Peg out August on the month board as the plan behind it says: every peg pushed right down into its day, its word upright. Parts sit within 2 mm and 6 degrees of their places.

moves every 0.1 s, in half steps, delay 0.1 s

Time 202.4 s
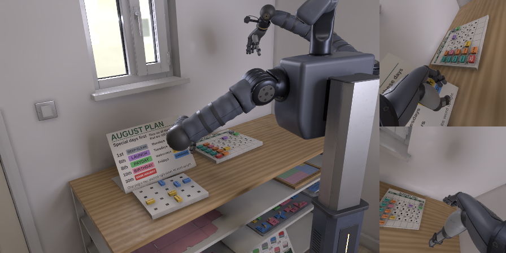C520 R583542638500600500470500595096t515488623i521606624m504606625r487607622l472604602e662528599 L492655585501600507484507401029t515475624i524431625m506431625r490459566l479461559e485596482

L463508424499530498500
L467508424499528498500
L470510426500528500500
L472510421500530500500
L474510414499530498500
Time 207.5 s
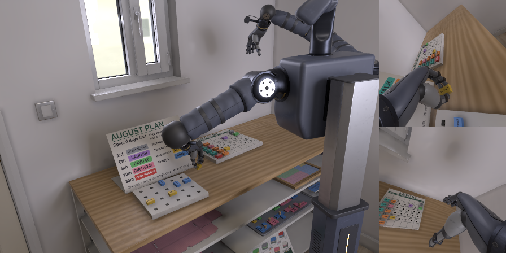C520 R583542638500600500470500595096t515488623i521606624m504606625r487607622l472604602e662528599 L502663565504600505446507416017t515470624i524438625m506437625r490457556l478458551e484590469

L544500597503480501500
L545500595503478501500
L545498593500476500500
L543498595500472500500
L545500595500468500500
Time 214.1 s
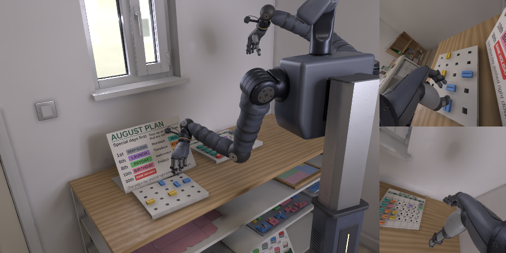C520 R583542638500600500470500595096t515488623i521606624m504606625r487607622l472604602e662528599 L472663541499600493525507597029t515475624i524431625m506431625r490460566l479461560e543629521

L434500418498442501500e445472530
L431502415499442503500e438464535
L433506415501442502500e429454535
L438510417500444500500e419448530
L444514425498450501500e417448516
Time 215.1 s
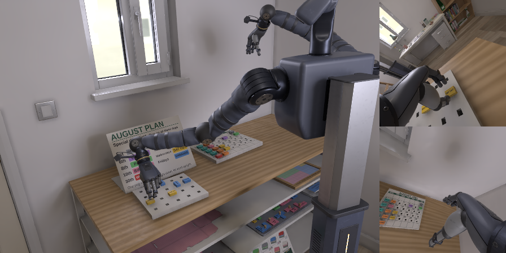C520 R583542638500600500470500595096t515488623i521606624m504606625r487607622l472604602e662528599 L446669507505600494448508585029t515475624i524431625m506431625r490460566l479461560e511610528

L500504500501500502500
hold
hold
hold
L500510500
L501522502
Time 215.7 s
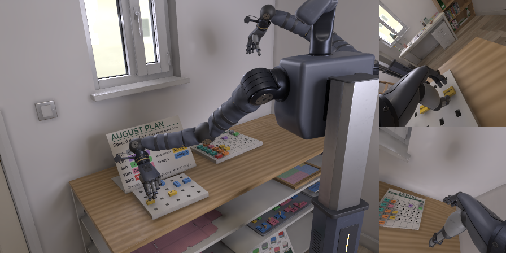C520 R583542638500600500470500595096t515488623i521606624m504606625r487607622l472604602e662528599 L446670507504600494448507585029t515475624i524431625m506431625r490460566l479461560e510610528

L501524502
L500520500t500497500i500503500m500504500
L499514498t500496500i500504500
L500508500i500504500m500505500
L500502500t500497500i500504500m500504500
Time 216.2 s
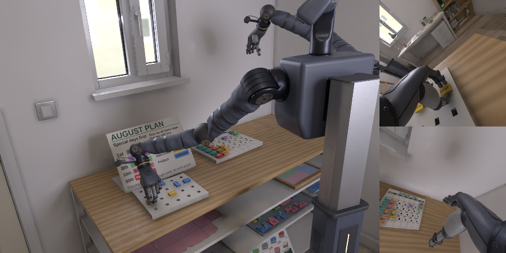C520 R583542638500600500470500595096t515488623i521606624m504606625r487607622l472604602e662528599 L446676507504600494448507585023t515472624i524434625m506435625r490460566l479461560e509611526

Lt500497500m501500500
Lt501498499i499501499m500502499
Lt502487496i499506498m500507497r500499498l500499498
Lt503477492i498511496m499512495r500500497l501500497
L500494500t503472489i498514495m499514494l501499497
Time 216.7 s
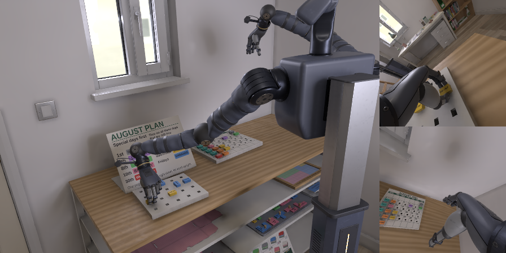C520 R583542638500600500470500595096t515488623i521606624m504606625r487607622l472604602e662528599 L446676507504600494448507585018t515469623i524436625m506437625r490459564l478461559e509611526

L500484500i498514495m499514494r500500497l501499497
L500476500i498515495m499514494r500500497
L501470502t502475490i498514496l500500498
L504462513500506500500t502476491i498513496m500513495r500500497l500500498e515494527
L509456527500514500500t502478492i499511496m500511495l500500498e527488544
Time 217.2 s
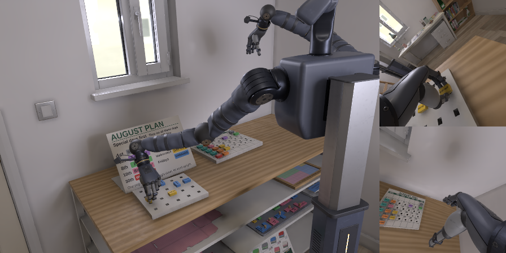C520 R583542638500600500470500595096t515488623i521606624m504606625r487607622l472604602e662528599 L446670507504600494448507585016t515469623i523437625m505438625r491460560l479460554e511610529

L517454547500524500500t502481493i499510497m500510496r499499497l500499498e542484560
L525456564498534501500t501483494i499509497m500509496l500499498e559490561
L532460580498546501500t501485495i499508498m500508497e576500553
L539466588498552501500i499507498r500499499l500499499
L544474591500552500500t501486496m500507497e586516527
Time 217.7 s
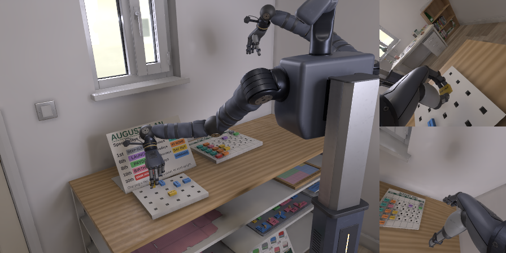C520 R583542638500600500470500595096t515488623i521606624m504606625r487607622l472604602e662528599 L452659524501600493477507597017t515469623i524437625m506437625r490459557l478459552e528609544

L548478590500552500500r500498499e580532501
L551482587500554500500t501485496e572542481
L553484586499554498500t501484495e562544470
L557486587500554500500e550542465
L559488586500554500500e540538460
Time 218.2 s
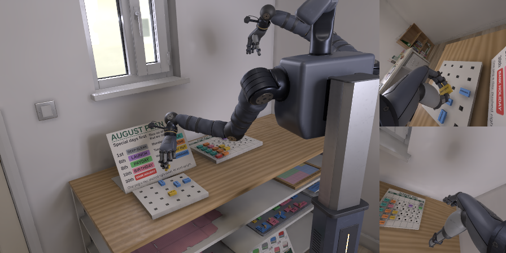C520 R583542638500600500470500595096t515488623i521606624m504606625r487607622l472604602e662528599 L465653548498600493527508596017t515469624i524437625m507437625r490457556l478458551e547619539

L560490583500554500500e526534458
L562492581502554499500e516530457
L562494581501554497500e503528457
L562494581501556497500e490522461
L561498579502554499500e481518466
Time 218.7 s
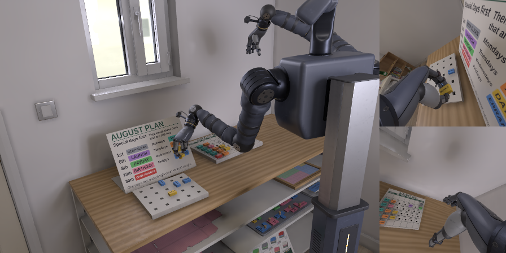C520 R583542638500600500470500595096t515488623i521606624m504606625r487607622l472604602e662528599 L481650569495600494567508574017t515469624i524437625m507437625r490457556l478458551e551625530

L561500579502554499500e477510474
L561502579500554500500e479506486
L562504581502554499500e492500496
L560506582502554499500e501498504
L558506582502554499500e487494506
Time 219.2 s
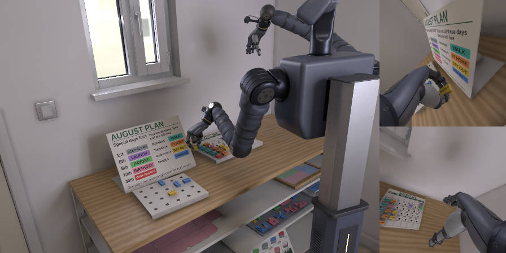C520 R583542638500600500470500595096t515488623i521606624m504606625r487607622l472604602e662528599 L498651591493600497595508531017t515469624i524437625m507437625r490457556l478458551e547628525

L556510583502554499500e485494511
L552512584502554499500e493492517
L551514587501554497500e485486519
L550514589502556499500e464478524
L545518588502554499500e448470529
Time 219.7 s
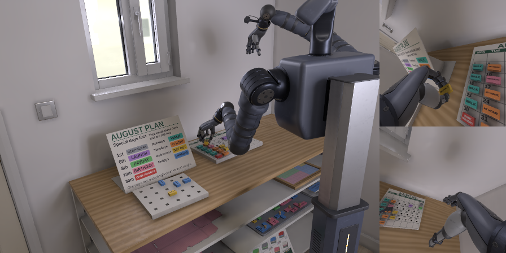C520 R583542638500600500470500595096t515488623i521606624m504606625r487607622l472604602e662528599 L516654616493600501596507475017t515469624i524437625m507437625r490457556l478458551e542624530

L541522588502552499500e457466535
L536524591501552497500e479466540
L532528593503552497500e497466543
L527528584504546499500
L521528571504540499500
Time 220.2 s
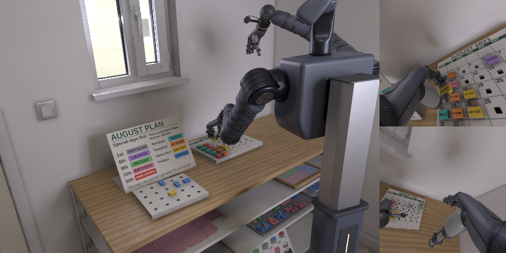C520 R583542638500600500470500595096t515488623i521606624m504606625r487607622l472604602e662528599 L527661638494600503575507435017t515469624i524437625m507437625r490457556l478458551e538617539

L511524553504528499500
L503520535502516499500
L497514516502508499500
L496508506
hold
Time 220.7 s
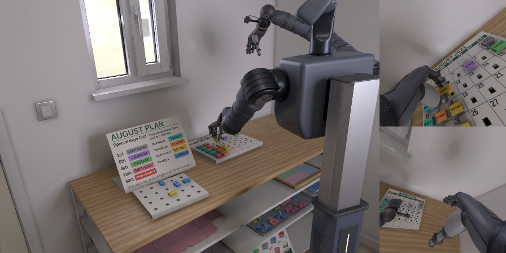C520 R583542638500600500470500595096t515488623i521606624m504606625r487607622l472604602e662528599 L531668650495600505558507419017t515469624i524437625m507437625r490457556l478458551e541610548

hold
hold
hold
L497508499500498500500
L497516499
L499518498
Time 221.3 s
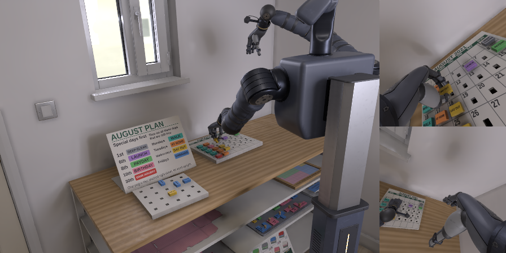C520 R583542638500600500470500595096t515488623i521606624m504606625r487607622l472604602e662528599 L531669650495600506558507419017t515469624i524437625m507437625r490457556l478458551e541609548

L500516500
L499514498
L500512500
hold
hold
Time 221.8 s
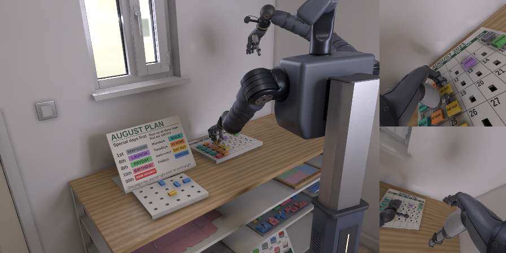C520 R583542638500600500470500595096t515488623i521606624m504606625r487607622l472604602e662528599 L531673650496600506559507419017t515469624i524437625m507437625r490457556l478458551e542609548

hold
hold
L500506500
L500512500
L500512500
L500508500
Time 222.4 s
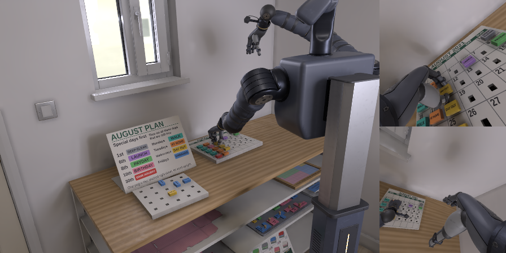C520 R583542638500600500470500595096t515488623i521606624m504606625r487607622l472604602e662528599 L531675650496600506559507419017t515469624i524437625m507437625r490457556l478458551e543608549

L500506500e495494504
L500504500t501488497i500505499m499506498e491492505
Lt500496499i500502499m500502499
L500500500t500501500i500499500m500499500
L500494500t500502500i500498500m500498500
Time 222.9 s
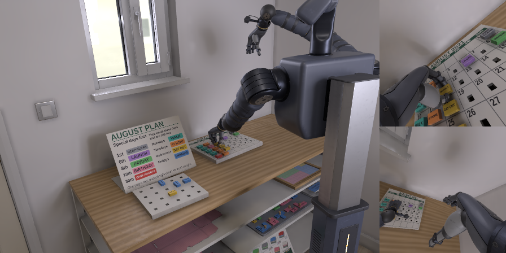C520 R583542638500600500470500595096t515488623i521606624m504606625r487607622l472604602e662528599 L531676650496600506559507419018t515470624i524436625m507436625r490457556l478458551e542607550

L500484500t500503500i500497500m500497500
L499472498t500503500i500496500m500497500
L499466496m500497500r500500501l500500501
L496464489500506500500t501502500r500502504l500502503
L489466478500516500500t501502500m500498500r500501503l501503504
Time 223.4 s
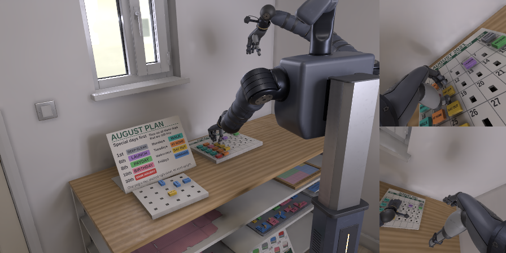C520 R583542638500600500470500595096t515488623i521606624m504606625r487607622l472604602e662528599 L531670650496600506558507419027t514474624i524432625m507432625r490457557l478458552e538610547

L481472456499530498500i500499500r500502506l500501504
L477478436499542498500l500500503
L477486415500554500500r500500504l500500503
L483492402500562500500r500500502e397512396
L489498394499566498500r500500502
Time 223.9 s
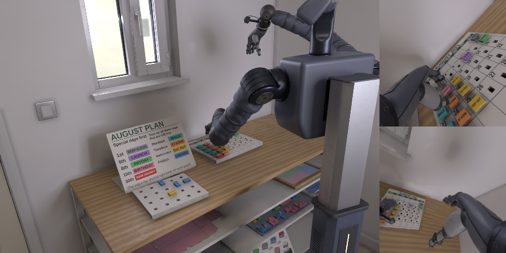C520 R583542638500600500470500595096t515488623i521606624m504606625r487607622l472604602e662528599 L526664634497600507525508403030t515475624i524431625m507430625r490459564l478460558e517617524

L492500391499566498500r500500502l501500501
L498500389499566498500
L501500391499566498500
L502500390499564498500l500501501
L502502388499564498500
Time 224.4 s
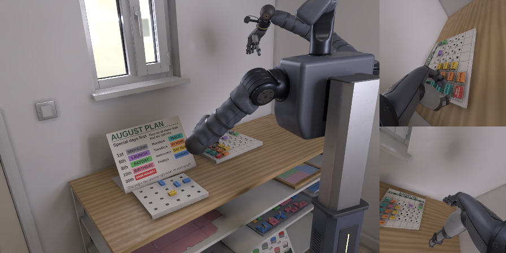C520 R583542638500600500470500595096t515488623i521606624m504606625r487607622l472604602e662528599 L525663604501600507465507407030t515475624i524431625m507430625r490460566l479460559e495608500

L500502389499564498500
L499500391497564499500
L497500392497566499500
L493500393499566496500
L486500397499564498500
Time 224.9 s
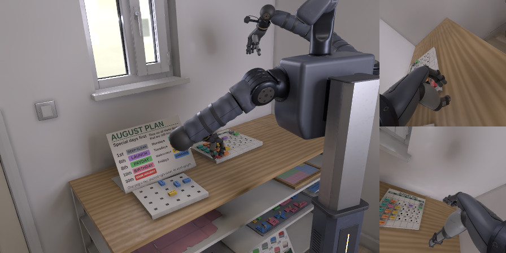C520 R583542638500600500470500595096t515488623i521606624m504606625r487607622l472604602e662528599 L525663574505600505418507443030t515475624i524431625m507430625r490460566l479461560e485596485

L480502399497564499500
L471502404497566499500
L462502409497566499500
L453502412498564501500
L442502418498564501500
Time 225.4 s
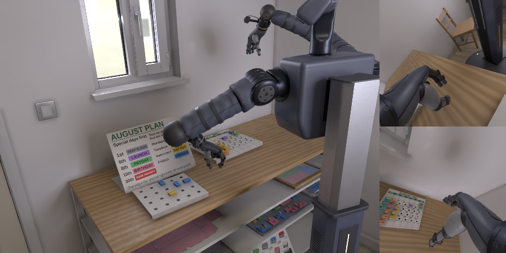C520 R583542638500600500470500595096t515488623i521606624m504606625r487607622l472604602e662528599 L518663548507600501400507500030t515475624i524431625m507430625r490460566l479461560e481588478

L429500424498564501500
L417500432498564501500
L406502442498562501500
L400504450498558501500
L395508460498552501500
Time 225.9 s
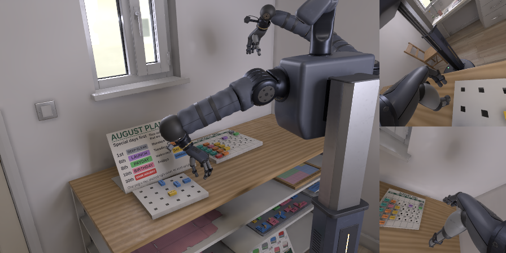C520 R583542638500600500470500595096t515488623i521606624m504606625r487607622l472604602e662528599 L497663529507600497417507556030t515475624i524431625m507430625r490460566l479461560e480584478

L395512467498548501500
L402516477499542503500
L415518483499534503500
L438520490499522503500
L461520496499514503500
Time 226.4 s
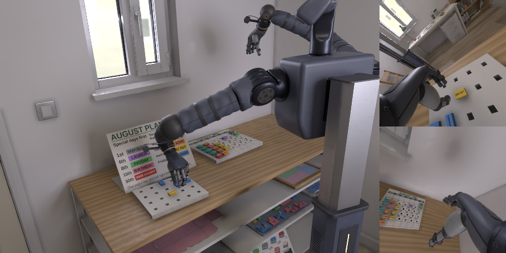C520 R583542638500600500470500595096t515488623i521606624m504606625r487607622l472604602e662528599 L473667522505600494444508583030t515475624i524431625m507430625r490460566l479461560e480586483

L480518498
L494512500501502502500
hold
hold
hold
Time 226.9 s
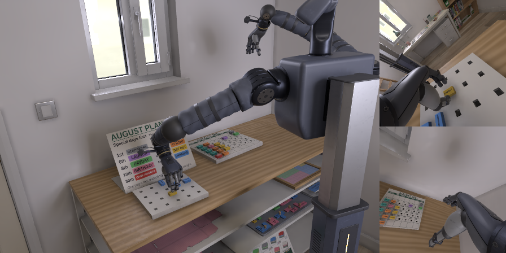C520 R583542638500600500470500595096t515488623i521606624m504606625r487607622l472604602e662528599 L469670521504600494448507585030t515475624i524431625m507430625r490460566l479461560e481588484

L499512498
L499522498
L500524500
L499520503t500497500i500503500m500504500
L500514500i500504500m500505500
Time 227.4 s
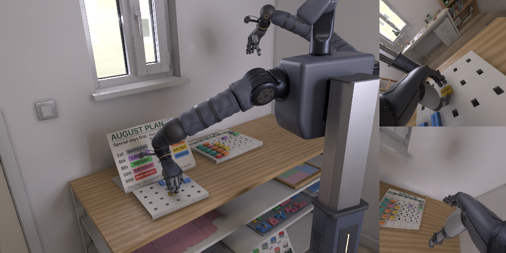C520 R583542638500600500470500595096t515488623i521606624m504606625r487607622l472604602e662528599 L469675521504600494448507585028t515475624i524431625m507431625r490460566l479461560e482590486

L502508499i500504500m500505500
Lt500497500i500504500m500504500
Li500504500
Lt500497501m500501500
Lt500496499i499502499m500503498
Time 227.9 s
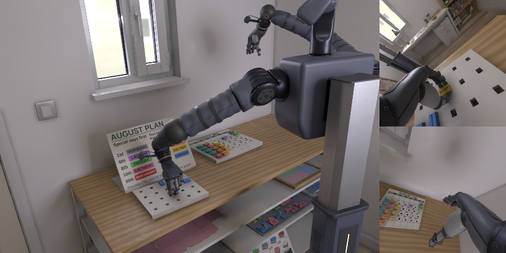C520 R583542638500600500470500595096t515488623i521606624m504606625r487607622l472604602e662528599 L469676521504600494448507585020t515471624i524437625m507436626r490460566l479461560e482591486

Lt501484495i498508497m499509496r500500498l500499498
L500494500t502475490i498512495m499513494r500500497l501500497
L500486500t502478492i498511497m499512496r500500497l501499497
L500476500i498511497r500500497l501499497
L500470500r500500497
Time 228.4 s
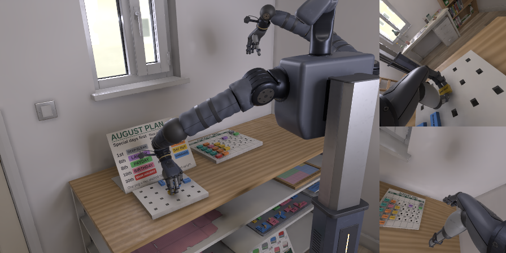C520 R583542638500600500470500595096t515488623i521606624m504606625r487607622l472604602e662528599 L469673521504600494448507585017t515469624i523437625m506438625r490460562l479460556e481589485

L500464500t502481494m500510496r500500497l500500498
L502464499t501483494i499509497m500509496r500500497l500500498
L501468497t501485496i500508498m500508497l500500498
L501476497t501487496i500507498m500507497r500499497l500499498
L500484500t501488496i499506498l500499498
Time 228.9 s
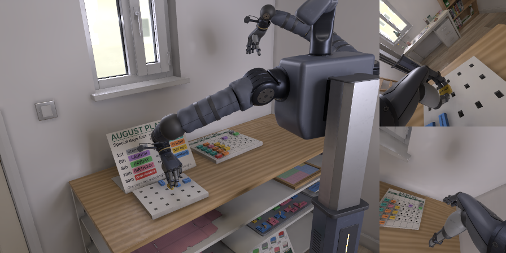C520 R583542638500600500470500595096t515488623i521606624m504606625r487607622l472604602e662528599 L469665521504600494448507585017t515470624i524438625m506438625r490460559l479460553e480585482

L500492500t501489497i499505499m499505498
Lt501490497i499504499r499499499l500499499
Lt501489497
Li499505498r499499499
hold
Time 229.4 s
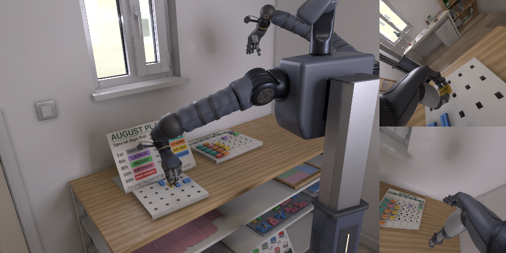C520 R583542638500600500470500595096t515488623i521606624m504606625r487607622l472604602e662528599 L469664521504600494448507585018t515470624i523437625m506438625r490458556l478458551e479584482

Lt500488497i500506498m500506498r500499499 B500500499
Lt501486496 B500500491
Li499507498m500507497 B500500476
R504500501 L501498504 B500500458
R508500504 Li499506498 B500500445
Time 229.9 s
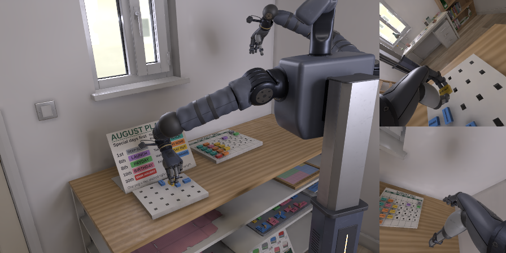C520 R592542640500600500477500597096t515488623i521606624m504606625r487607622l472604602e669528596 L471664530504600494453507588017t515470624i524438625m506438625r490457556l478458551e479584491

B500500436
R507500501 L505498502 B500500433
B500500436
L499500498 B500500444
B500500455
